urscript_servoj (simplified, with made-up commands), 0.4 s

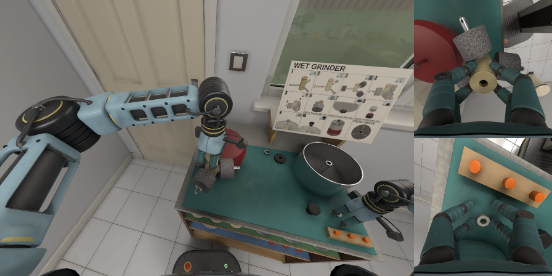R joints 63 106 -99 108 -95 57 83, 265 -528 848, -5 -1 -100, -17 99 0, 26, tips 19 -21 131, 19 21 131, -19 21 131, -19 -21 131. L joints 95 15 -84 102 -84 96 -117, 388 -20 1070, 0 1 -100, -92 40 1, 18, tips 19 18 130, 19 -17 130, -19 -16 130, -19 16 130. Torso joints 744. Base. Camera 135 -3 1443, 68 -1 -73, -1 -100 0
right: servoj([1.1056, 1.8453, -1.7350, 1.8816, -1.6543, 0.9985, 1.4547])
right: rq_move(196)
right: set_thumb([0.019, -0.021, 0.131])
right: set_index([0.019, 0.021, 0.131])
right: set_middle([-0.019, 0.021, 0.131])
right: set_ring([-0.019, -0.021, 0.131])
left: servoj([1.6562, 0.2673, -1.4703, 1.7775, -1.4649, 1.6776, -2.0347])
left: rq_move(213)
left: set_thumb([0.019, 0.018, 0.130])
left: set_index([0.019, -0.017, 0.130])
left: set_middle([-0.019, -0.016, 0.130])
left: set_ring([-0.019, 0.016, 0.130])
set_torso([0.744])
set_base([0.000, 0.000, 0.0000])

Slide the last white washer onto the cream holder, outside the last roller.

right: servoj([1.1200, 1.8951, -1.6836, 1.9241, -1.6379, 1.0633, 1.4419])
right: rq_move(192)
right: set_thumb([0.019, -0.022, 0.131])
right: set_middle([-0.019, 0.022, 0.131])
right: set_ring([-0.019, -0.023, 0.131])
left: servoj([1.6630, 0.2672, -1.4630, 1.7786, -1.4573, 1.6848, -2.0321])
left: rq_move(248)
left: set_thumb([0.017, -0.008, 0.116])
left: set_index([0.027, 0.022, 0.103])
left: set_middle([-0.011, 0.021, 0.105])
left: set_ring([-0.011, -0.021, 0.105])
